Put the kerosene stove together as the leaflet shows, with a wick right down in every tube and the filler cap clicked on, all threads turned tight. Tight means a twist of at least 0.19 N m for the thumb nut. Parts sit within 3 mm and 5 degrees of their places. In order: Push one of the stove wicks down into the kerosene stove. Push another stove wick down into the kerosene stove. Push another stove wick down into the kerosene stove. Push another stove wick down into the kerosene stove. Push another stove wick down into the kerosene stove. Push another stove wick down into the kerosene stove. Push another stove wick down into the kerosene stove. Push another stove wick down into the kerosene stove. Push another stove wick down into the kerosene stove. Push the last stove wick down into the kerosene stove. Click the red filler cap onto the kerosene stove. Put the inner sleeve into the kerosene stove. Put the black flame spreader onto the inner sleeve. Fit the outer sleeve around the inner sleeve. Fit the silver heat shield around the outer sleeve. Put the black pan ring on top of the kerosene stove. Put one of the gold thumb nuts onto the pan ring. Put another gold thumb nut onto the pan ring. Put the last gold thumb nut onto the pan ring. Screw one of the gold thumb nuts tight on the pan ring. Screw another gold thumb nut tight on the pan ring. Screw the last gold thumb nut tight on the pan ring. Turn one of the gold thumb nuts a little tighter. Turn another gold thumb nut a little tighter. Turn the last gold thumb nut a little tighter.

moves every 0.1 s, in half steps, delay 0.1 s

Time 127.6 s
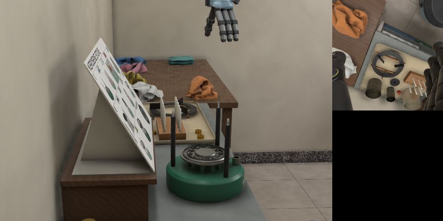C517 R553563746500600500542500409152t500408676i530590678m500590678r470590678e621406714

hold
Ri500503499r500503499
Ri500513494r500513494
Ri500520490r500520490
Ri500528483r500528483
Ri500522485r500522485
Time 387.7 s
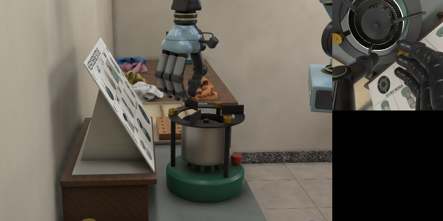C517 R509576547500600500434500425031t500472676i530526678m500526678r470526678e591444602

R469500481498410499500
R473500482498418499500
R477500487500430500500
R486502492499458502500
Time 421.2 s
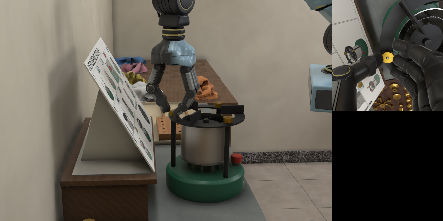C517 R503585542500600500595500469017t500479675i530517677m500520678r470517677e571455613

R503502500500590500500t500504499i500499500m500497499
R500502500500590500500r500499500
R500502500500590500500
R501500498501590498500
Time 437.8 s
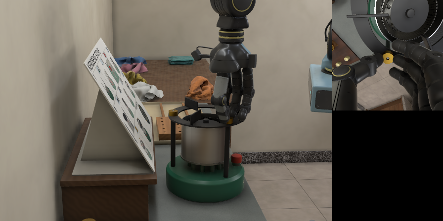C517 R537584525500600499556501583017t500480675i530516677m500520679r470515677e620446567

R499492502501486498500i500502500m500501500r500502500
R500494500501454498500t500499500i500502500m500502500r500502500
R500498500500426500500t500496500i500505500m500504500r500505500
R499500502500412500500t500494500i500507501m500505500r500508501
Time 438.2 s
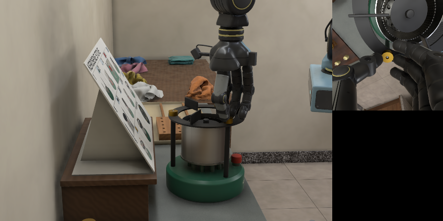C517 R537583525500600500546500589019t500479675i530517677m500522679r470517677e619446568

R499500502500410500500t500494500i500507501
R500498500498410499500r500505501
R500498500498410499500
R499500502500410500500m500500499r500502500
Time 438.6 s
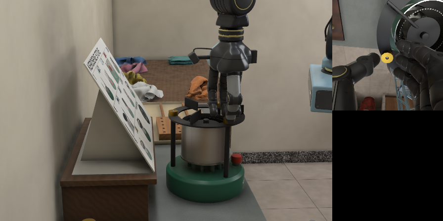C517 R537583525500600500482500598030t500473675i530524678m500526679r470524678e615444574

R500500500500410500500
R500500500500410500500e485498516
R500498500498410499500
R500500500498410499500
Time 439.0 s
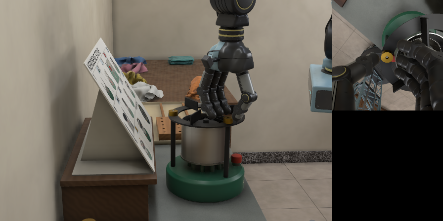C517 R537583525500600500424500565031t500472675i530525678m500526678r470526678e611443578

R500500500500410500500
R500500500500410500500
R501498498500410500500
R500500500498410499500
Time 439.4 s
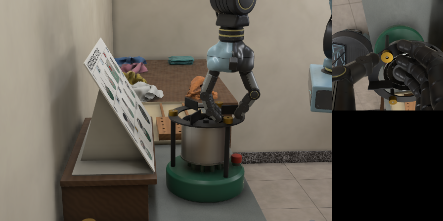C517 R537583525500600500400500495031t500472675i530525678m500526678r470526678e606443583

R499500502501410498500
R500500500501410498500
R501500498500410500500e487500513
R502500501498410499500
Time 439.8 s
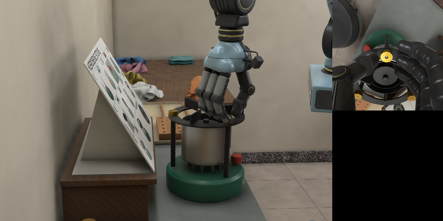C517 R537583524500600500420500440031t500472675i530525678m500526678r470526678e603443586

R503500500498410499500
R499500502500410500500
R500500500500410500500
R502498501500410500500
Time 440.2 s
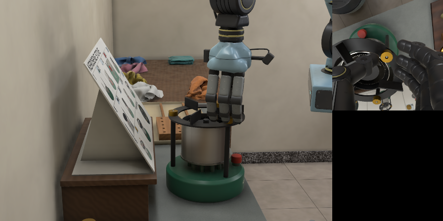C517 R537583525500600500475500403031t500472675i530525678m500526678r470526678e600443590

R502500501500410500500
R502500501500412500500
R500500500500412500500e483504515
R500502500501410498500
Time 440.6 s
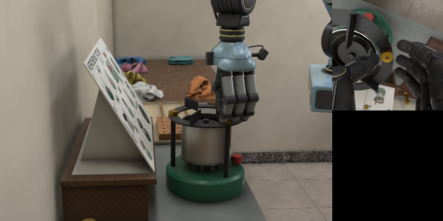C517 R537583525500600500541500409031t500472675i530525678m500526678r470526678e596443595

R500506500501410498500t500501500i500499500m500499500r500499500
R500508500498410499500t500504500i500496500m500496500r500495500
R500506503498416499500
R502502501500448500500t500504500i500496500m500496500r500495500
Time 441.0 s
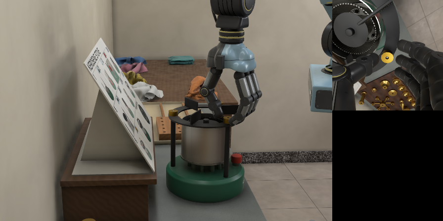C517 R537584524500600500589500455029t500473675i530524678m500525678r470525678e591445598

R500500500500482500500t500504500i500496500m500496500r500495500
R501500498t500504500i500496500m500496500r500495500
Rt500499500m500496500
R500500500500506500500t500502499i500501500m500499499r500500499
